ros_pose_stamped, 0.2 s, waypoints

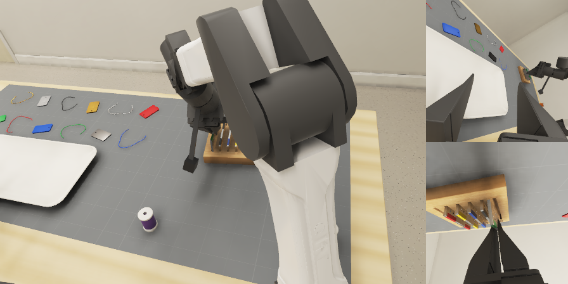R 446 -102 53, 59 -3 -80, 0 100 -4, 3. L 301 375 120, 76 -58 -30, -28 -71 65, 75. Camera -74 -237 527, 70 19 -69, 16 -98 -11
right_pose: {position: {x: 0.4459, y: -0.1022, z: 0.0532}, orientation: {x: -0.008, y: 0.950, z: -0.020, w: 0.313}}
right_gripper: {position: 0.0033}
left_pose: {position: {x: 0.3007, y: 0.3748, z: 0.1204}, orientation: {x: 0.805, y: 0.042, z: 0.454, w: 0.381}}
left_gripper: {position: 0.0750}

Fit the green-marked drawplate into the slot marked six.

right_pose: {position: {x: 0.4487, y: -0.1003, z: 0.0522}, orientation: {x: -0.007, y: 0.947, z: -0.016, w: 0.319}}
right_gripper: {position: 0.0000}
